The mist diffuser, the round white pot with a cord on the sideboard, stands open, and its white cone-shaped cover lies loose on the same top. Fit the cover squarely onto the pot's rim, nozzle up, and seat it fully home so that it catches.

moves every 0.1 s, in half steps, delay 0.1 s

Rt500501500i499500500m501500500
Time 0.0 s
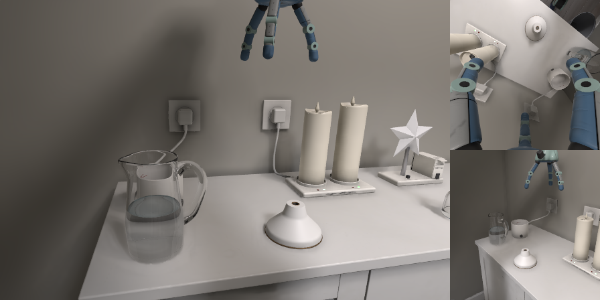C515 R524490402499600500402499478142t500418647i571541647m429541647e545422318

R502504494t500512500i490494500m510494500
R504510484
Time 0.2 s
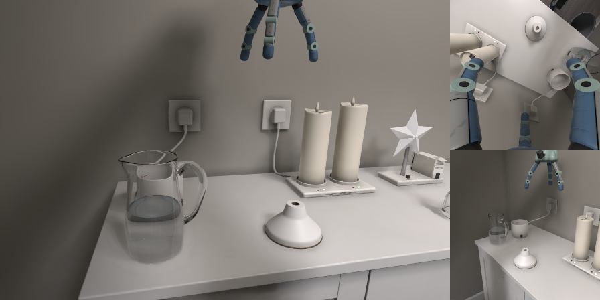C515 R525491402499600500402499478141t500422647i568539647m432539647e545422317

R512520467t500510499i491495499m509495499
R517534448t500507499i491495499m509495499
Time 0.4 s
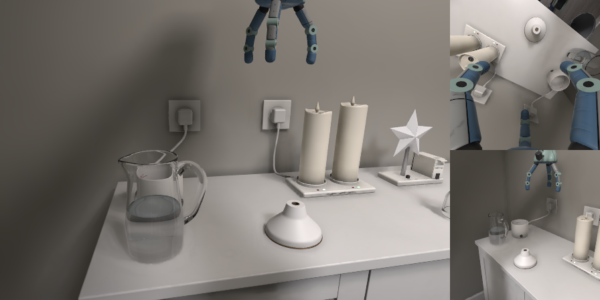C515 R526493399499600500402499478124t500430647i560535647m440535647e546420315

R521550434t500506500i490495500m510495500
R521564429t500505500i490494500m510494500
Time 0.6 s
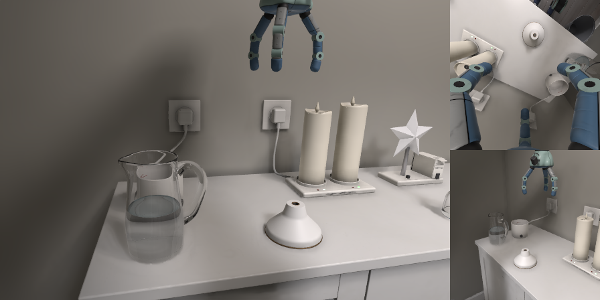C515 R528500390499600501402499478109t500435647i553531647m447531647e547417309

R522578432t500506500i489494500m511494500
R520586441t500507500i490494500m510494500
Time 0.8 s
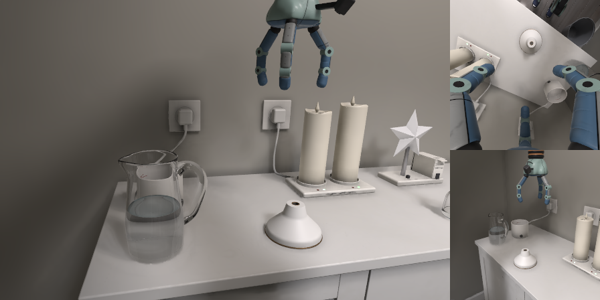C515 R530507384499600501402499478101t500438646i549528647m451528647e549414304

R516590450t500508500i490494500m510494500
R512596459498498499500t500508500i490494500m510494500
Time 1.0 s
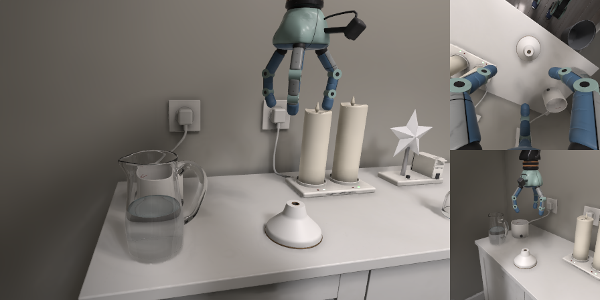C515 R532517379499600501402499479088t500442647i543525647m457525647e549414303

R509596470t500509500i496497500m504497500
R505592479t500509500i496497500m504497500
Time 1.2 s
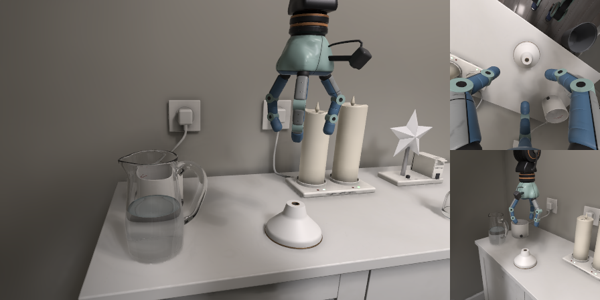C515 R533528375500600500403500478077t500448646i538522647m462522647e548415306

R504578488t500511500
R501564491t500503500i494497499m506497499
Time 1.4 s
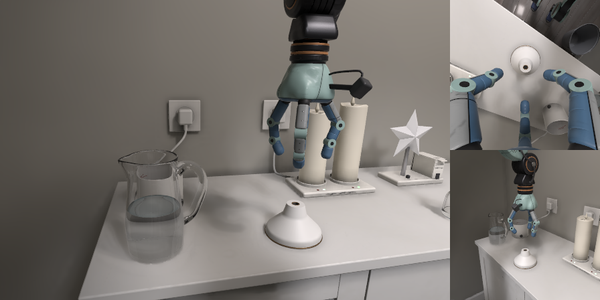C515 R534537374500600500402500478071t500454647i537521647m463521647e548417310

R501546496t500510498i483491496m517491496
R500530500t500504499i496498499m504498499
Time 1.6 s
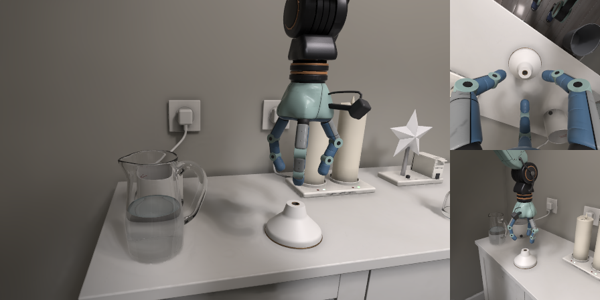C515 R534542373500600500402500478061t500457646i531518646m469518646e547419313

R500514500t500512498i490494498m510494498
Rt500499501i509505502m491505502
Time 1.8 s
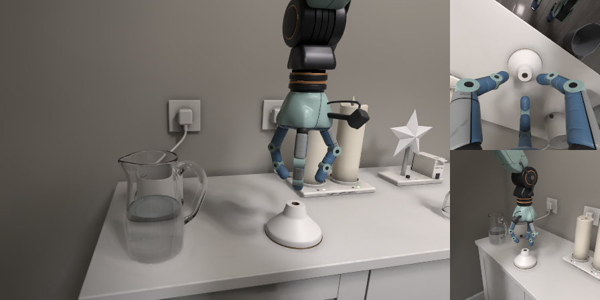C515 R534544373500600500402500478051t500462645i527516645m473516645e547420314

R500500500
hold
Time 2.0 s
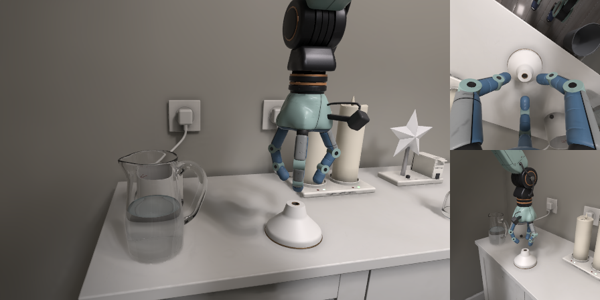C515 R534544373500600500402500478061t500461646i533519646m467519646e547419314

hold
hold
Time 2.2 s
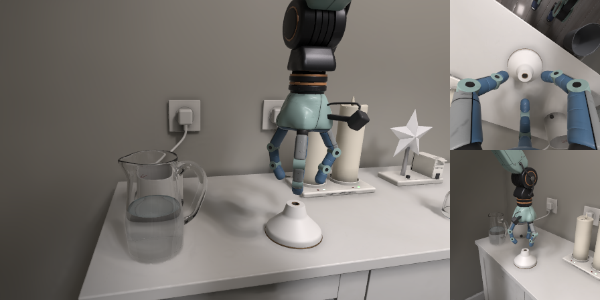C515 R534544373500600500402500478065t500460646i535520646m465520646e547420314

hold
R500510500t500501500i499500500m501500500
R503524500t500504499i495497499m505497499
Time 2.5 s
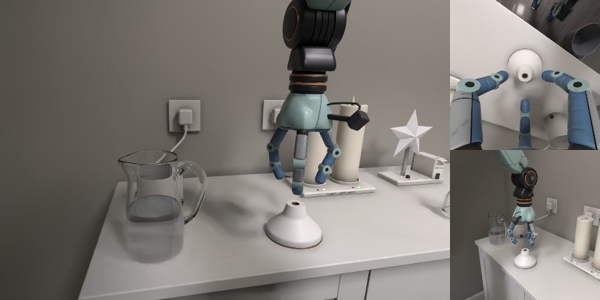C515 R534546373500600500402500478064t500460646i535520646m465520646e547420314

R503540500t500504500i496498500m504498500
R502548501i496497499m504497499
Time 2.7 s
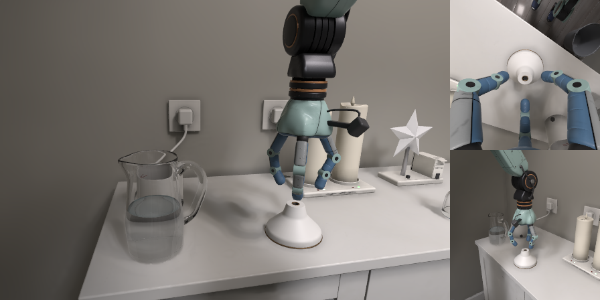C515 R534549373500600500402500478058t500463646i532519646m468519646e546422317

R503546500i499500501m501500501
R501538498t500503499i496497499m504497499
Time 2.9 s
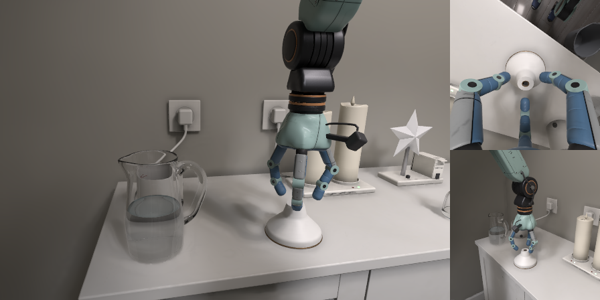C515 R535555374500600500402500478056t500464646i531518646m469518646e546424320

R500526500t500504501i497498501m503498501
R500516500i496498500m504498500
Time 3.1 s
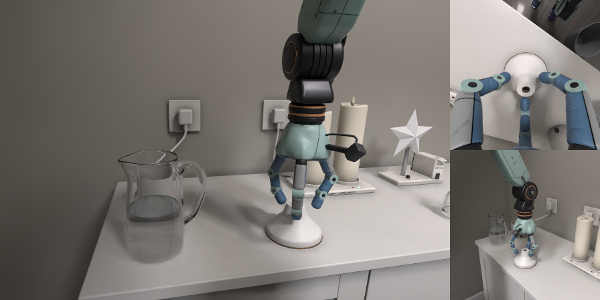C515 R534557373500600500402500478051t500466646i529516646m471516646e545426322

R500508500t500503501i497498501m503498501
Rt500505500i496498500m504498500
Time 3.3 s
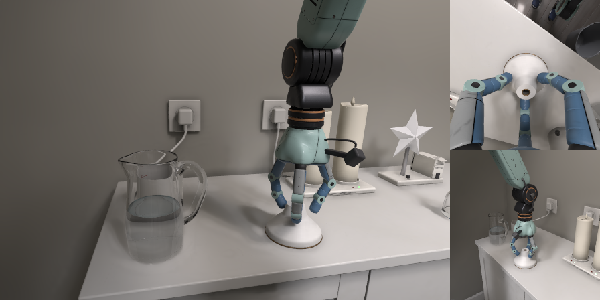C515 R535558374500600500402500478047t500468647i527516646m473516646e545426323

Rt500506499i496498500m504498500
Rt500506500i496497500m505497500
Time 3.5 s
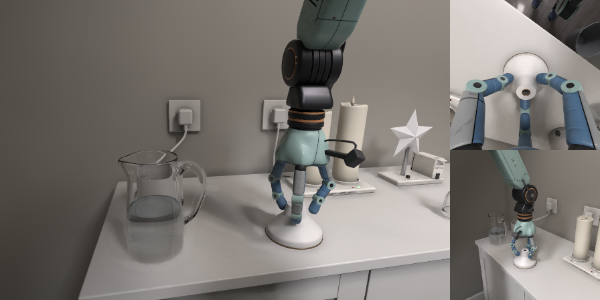C515 R534559374500600500402500478041t500471647i525514647m475514647e545426323

Rt500505500i496498500
Rt500505500i499500500m500501500
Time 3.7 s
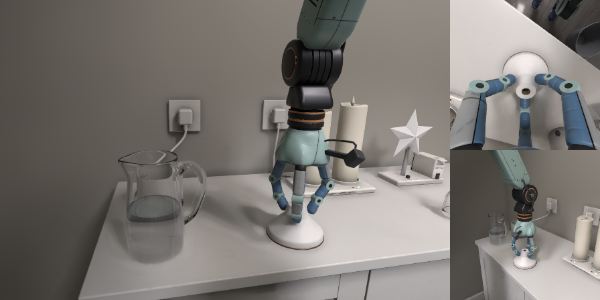C515 R534558374500600500402500478037t500475647i524513647m476514647e545426323

Rt500502499i497499499m503499499
Rt500505498i492495497m509495497
Rt500509496i486492494m515491494
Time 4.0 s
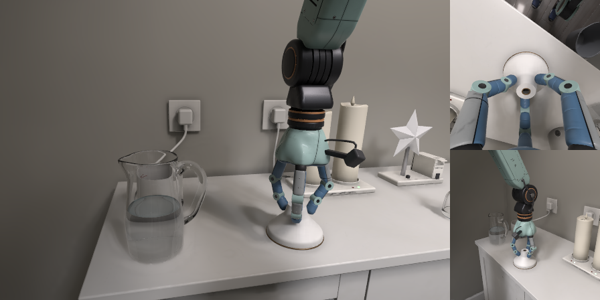C515 R534558374500600500402500478034t500476646i523512646m478512647e545426323

Rt500510496i485491493m516491493
R500498500
R500492500i485493494m514493494
R500482500
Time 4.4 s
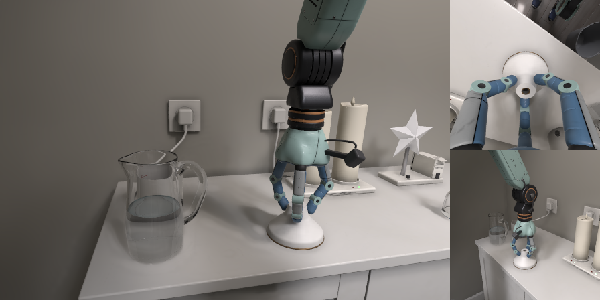C515 R534558373500600500402500478034t500476646i523512646m478512646e545426322

R499466502
R495450504
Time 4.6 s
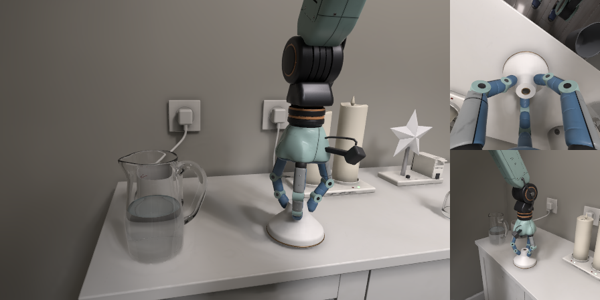C515 R534556373500600500402500478034t500476646i523512646m478512647e546424320

R490434507
R485420511
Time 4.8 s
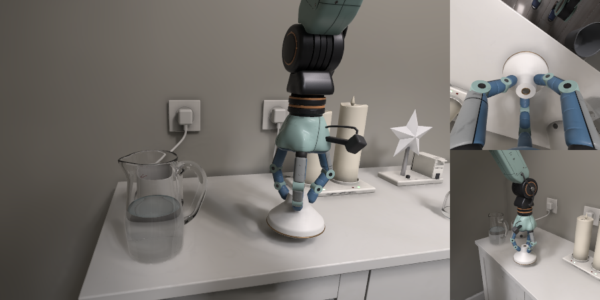C515 R533547374500600500402500478034t500476646i523512646m478512647e546421316

R474414518
R461416526
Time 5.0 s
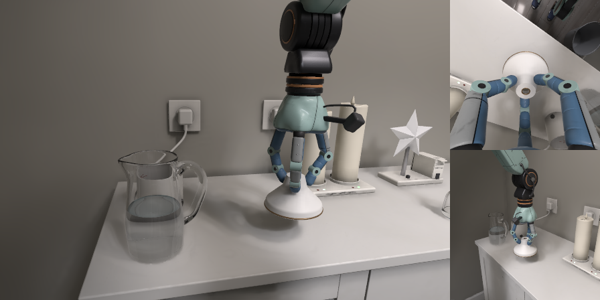C515 R531538376500600500402500478034t500476646i523512646m478512647e546418312

R445424535
R435438539
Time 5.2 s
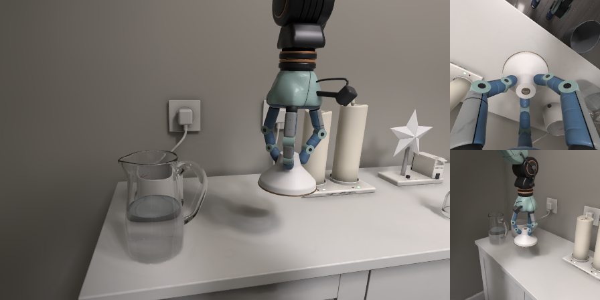C515 R525529379500600500402500478034t500476646i523512646m478512647e545418310

R425454539
R416468538
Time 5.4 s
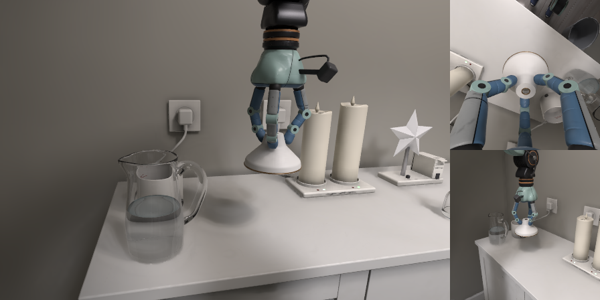C515 R519525383500600500403500478034t500476646i523512646m478512647e543419312

R409480538500500500500
R405488533
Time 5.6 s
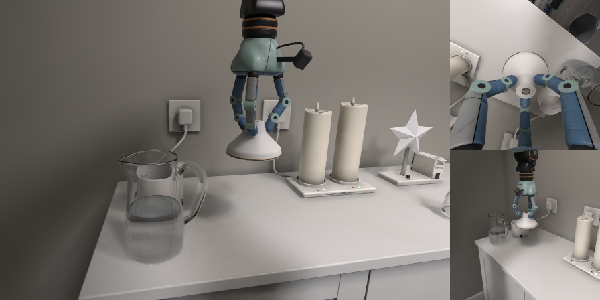C515 R510521387500600500403500478034t500476646i523512646m478512647e538422316

R403496529
R404500524
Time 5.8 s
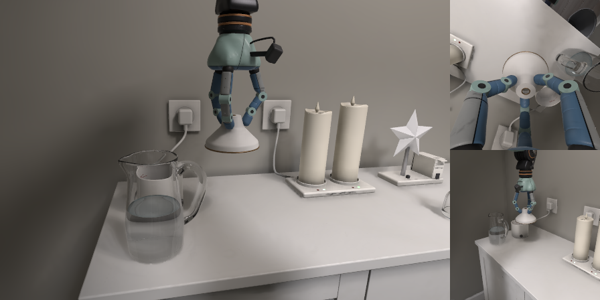C515 R499520390501600499403500478034t500476646i523512646m478512647e533426319

R403502521
R407504519
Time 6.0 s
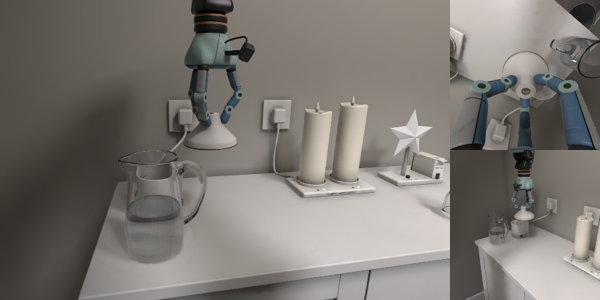C515 R488520393501600499403500478034t500476646i523512646m478512647e528431323

R417506516502502501500
R431508514
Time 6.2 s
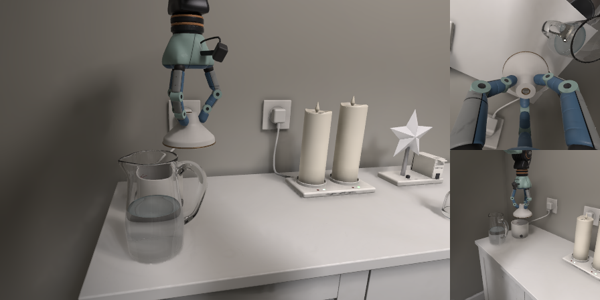C515 R476521395501600499402501478034t500476646i523512646m478512647e523436325

R446508510
R458508507
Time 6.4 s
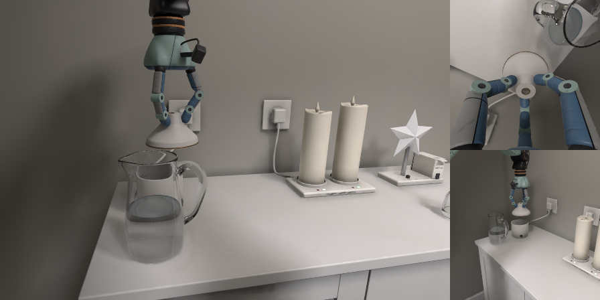C515 R471522396501600500402500479034t500476646i523512646m478512647e519440327

R472508505
R483508503
